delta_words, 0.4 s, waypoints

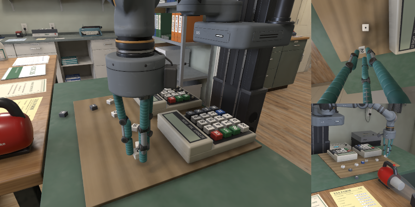R -34 260 321, 0 100 -1, 59 1 81, 27. Camera 328, 0 43 90, 100 0 0

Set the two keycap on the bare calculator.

R right 31 up 30 away 104 cw 24 close 4
